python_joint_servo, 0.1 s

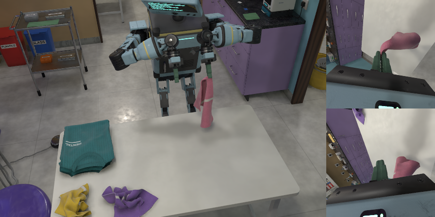R joints 115 28 -70 109 67 -103 164, 522 -101 1188, 58 -1 -82, -82 0 -58, 0. L joints 125 27 -83 108 74 -94 -10, 519 79 1186, 57 1 -82, -82 0 -57, 4. Torso joints 468. Base. Camera 1867 -353 2172, -75 10 -65, 16 99 -5
right.servo_j([2.001, 0.489, -1.227, 1.908, 1.171, -1.795, 2.868])
right.gripper.move(0.000)
left.servo_j([2.179, 0.464, -1.443, 1.881, 1.287, -1.645, -0.181])
left.gripper.move(0.004)
torso.move(0.468)
base.move(0.000, 0.000, 0.000)

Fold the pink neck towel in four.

left.servo_j([2.179, 0.464, -1.443, 1.881, 1.287, -1.644, -0.182])
left.gripper.move(0.000)
